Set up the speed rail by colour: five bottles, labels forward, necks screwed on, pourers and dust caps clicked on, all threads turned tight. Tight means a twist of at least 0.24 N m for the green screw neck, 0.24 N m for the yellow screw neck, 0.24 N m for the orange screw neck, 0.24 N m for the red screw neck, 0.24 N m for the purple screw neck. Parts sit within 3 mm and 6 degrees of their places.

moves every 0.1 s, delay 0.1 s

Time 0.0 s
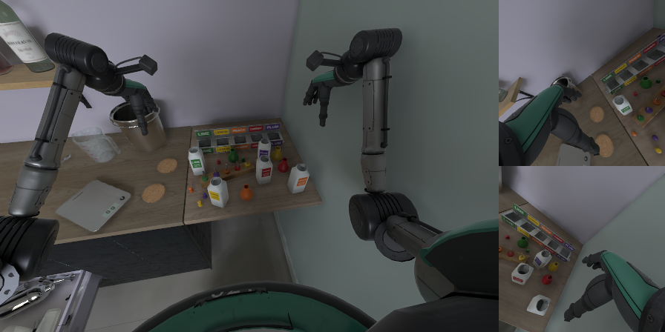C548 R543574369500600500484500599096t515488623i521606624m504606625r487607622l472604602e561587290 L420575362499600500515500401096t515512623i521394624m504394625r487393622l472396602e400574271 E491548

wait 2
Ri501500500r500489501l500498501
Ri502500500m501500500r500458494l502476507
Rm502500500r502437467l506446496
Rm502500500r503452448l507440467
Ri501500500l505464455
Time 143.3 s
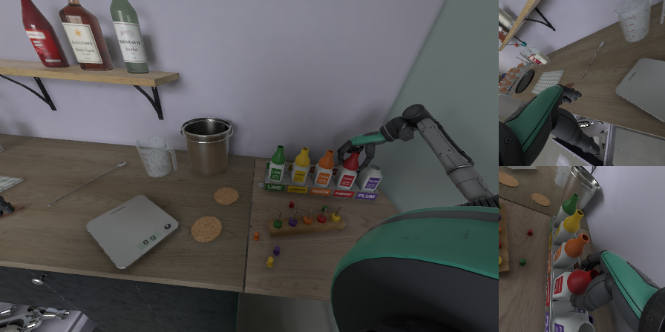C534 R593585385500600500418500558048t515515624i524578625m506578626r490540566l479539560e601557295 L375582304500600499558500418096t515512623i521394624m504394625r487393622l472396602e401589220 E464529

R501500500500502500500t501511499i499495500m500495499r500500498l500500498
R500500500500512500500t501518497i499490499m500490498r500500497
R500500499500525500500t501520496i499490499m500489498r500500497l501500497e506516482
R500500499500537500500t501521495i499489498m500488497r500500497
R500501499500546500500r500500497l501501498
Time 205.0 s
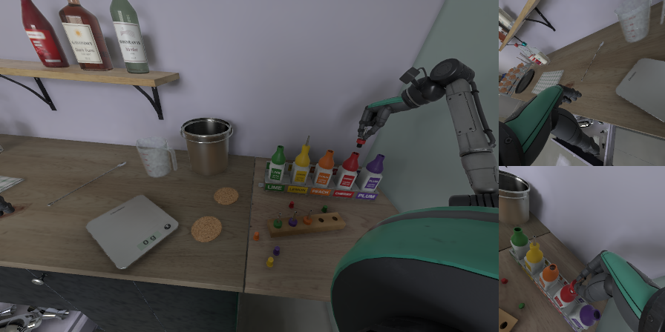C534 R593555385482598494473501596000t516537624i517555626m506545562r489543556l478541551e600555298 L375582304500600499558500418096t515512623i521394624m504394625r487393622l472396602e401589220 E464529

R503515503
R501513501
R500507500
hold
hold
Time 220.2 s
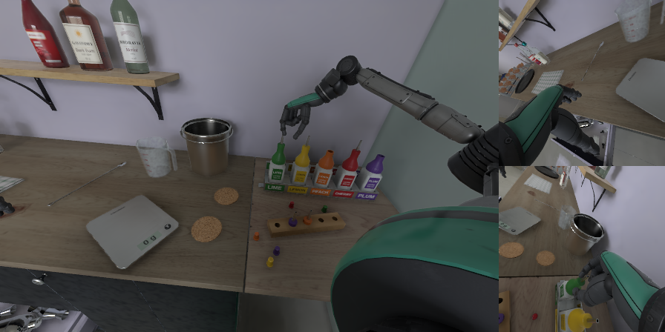C534 R532561379489599487416498554012t515528625i515566625m506543574r490540566l479539559e596547305 L375582304500600499558500418096t515512623i521394624m504394625r487393622l472396602e401589220 E464529

R518535459498496499500
R518533458499496499500
R518534457499496499500
R518534457498495499500
R518534457498495499500
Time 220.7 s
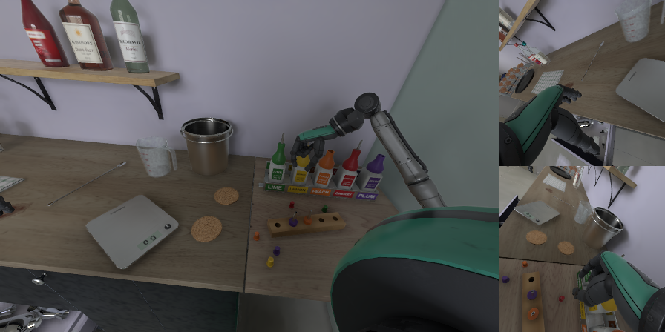C534 R540578357490598486413498549012t515528625i515566625m506543574r490540566l479539559e594579289 L375582304500600499557500418096t515512623i521394624m504394625r487393622l472396602e401589220 E464529

R518535459498495499500e499529457
R513538469498496499500e499522461
R509540480499496499500e498515469
R504533490
R501523497499498500500
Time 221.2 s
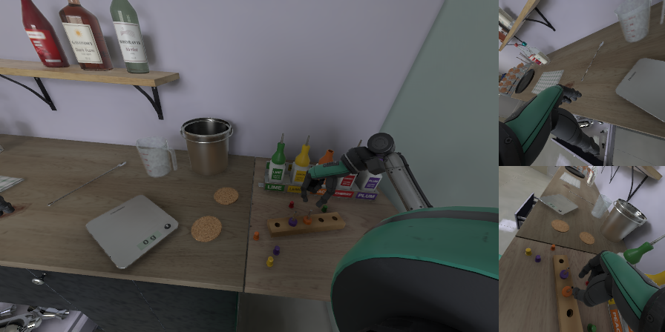C534 R547597342492598483409500542012t515528625i515566625m506543574r490540566l479539559e593590271 L375582304500600499558500418096t515512623i521394624m504394625r487393622l472396602e401589220 E464529

R500512500
hold
hold
hold
R500503500
R500506500
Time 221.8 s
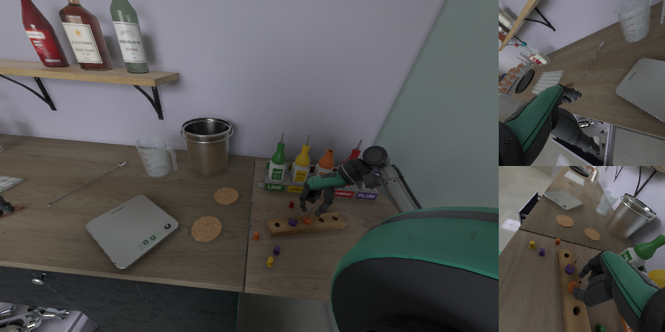C534 R547601342492598482409500541012t515528625i515566625m506543574r490540566l479539559e592590270 L375582304500600499558500418096t515512623i521394624m504394625r487393622l472396602e401589220 E464529

R500511500
R500514500t500503500i500498500
R501512500t500505500i500496500
R501508500t500505500i500496500
R500504500t500505500i500496500
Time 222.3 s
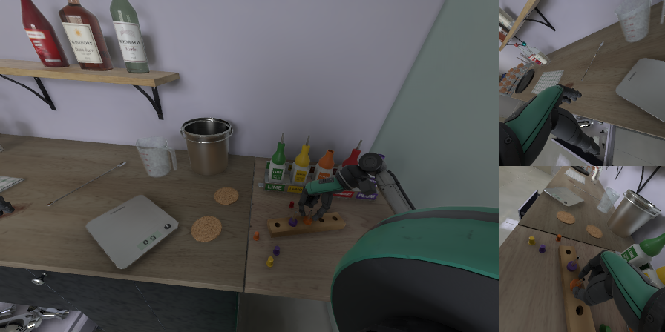C534 R547607342492598482409500541007t515532625i516563625m506543574r490540566l479539559e592592268 L375582304500600499558500418096t515512623i521394624m504394625r487393622l472396602e401589220 E464529

Rt500505500i500496500
Rt500505500i501495500
Rt500505500i501495500
Rt500502499i500498499
Rt500506498i500494498m500500499r500500499l500501499
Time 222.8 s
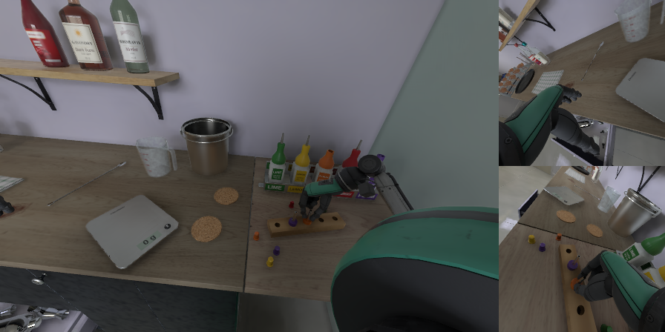C534 R547608342492598482409500541000t515537625i516559626m506543574r490540566l479539559e592592268 L375582304500600499558500418096t515512623i521394624m504394625r487393622l472396602e401589220 E464529

Rt500509497i501492497m500500497r500500497l501500497
R500499500t501509497i502491497l501500497
R500493500t501512496i502490496m500500497r500500497l501501497
R500485500i501489497m500500497r500500497l501501497
R501475501m500500497r500500497
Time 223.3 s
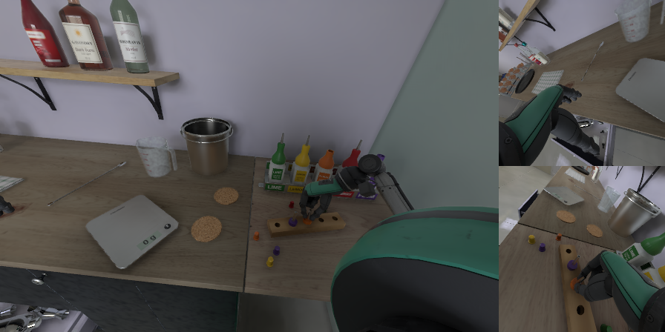C534 R547606342492598482409500541000t515538624i516557625m506544571r490540562l479540556e592591269 L375582304500600499558500418096t515512623i521394624m504394625r487393622l472396602e401589220 E464529

R502467504m500500497r500500497l500500498
R508464515
R514464527i502490496m500500497r500501497l500500498e512472531
R518464535e516462533
R520463538m500500497l500501499e512460534
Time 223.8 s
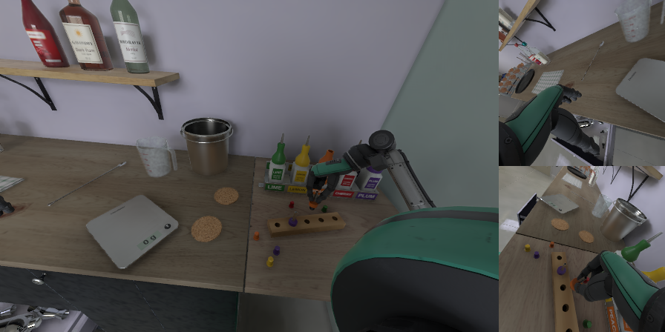C534 R551589349492598482409500541000t515538624i516557625m506544566r490541558l479540552e597580282 L375582304500600499558500418096t515512623i521394624m504394625r487393622l472396602e401589220 E464529

R520463539m500500497r500501499l500501499e506461534
R520462539
R520463538
R520464539m500501499r499501499l500501499
R519464539
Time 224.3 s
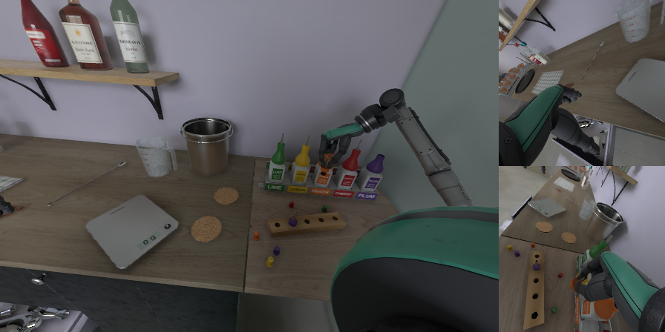C534 R562570369492598482409500541000t515538624i516557625m506544563r490542557l478541551e598557299 L375582304500600499558500418096t515512623i521394624m504394625r487393622l472396602e401589220 E464529

R519465538
R518470532
R515477526
R509494517
R504509510
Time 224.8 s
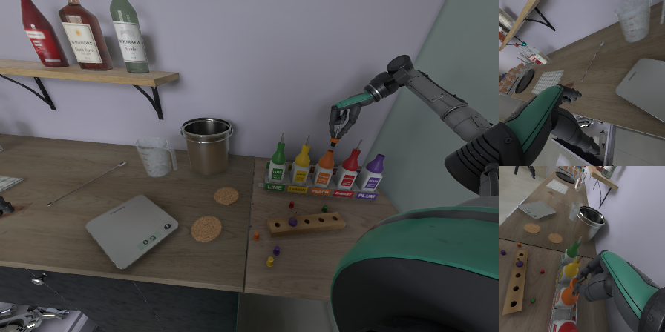C534 R570555386492598482409500541000t515538624i516557625m506545562r490543556l478542551e591528308 L375582304500600499558500418096t515512623i521394624m504394625r487393622l472396602e401589220 E464529

R502515504501500500500
R502512501
R501506500
hold
Rt502512496
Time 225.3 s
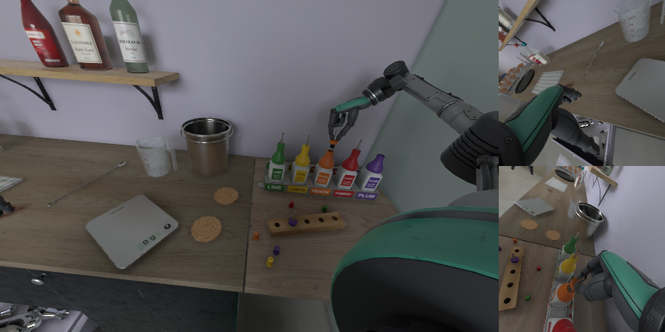C534 R571560388492598483409500541000t515538624i516557625m506545562r490543556l478542551e591529308 L375582304500600499558500418096t515512623i521394624m504394625r487393622l472396602e401589220 E464529

hold
hold
R500502499501500500500
R500504499503500499500
R501506498504500499500
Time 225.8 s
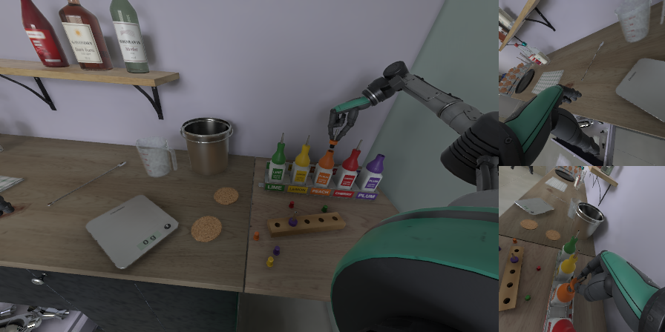C534 R571561388492598484409500541000t516538624i516557625m506545562r490543556l478542551e593531308 L375582304500600499558500418096t515512623i521394624m504394625r487393622l472396602e401589220 E464529

R501507498505500499500
R500508499504500500500
R500508499502500500500
R500510499
R501513500
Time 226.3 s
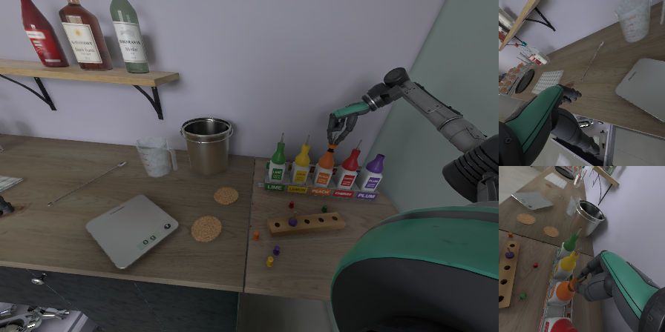C534 R571565387493599490409498541000t516538624i516557625m506545562r490543556l478542551e595538305 L375582304500600499557500418096t515512623i521394624m504394625r487393622l472396602e401589220 E464529

R502516501
R503516501499500499500
R503519501
R504522502497500498500
R505522502
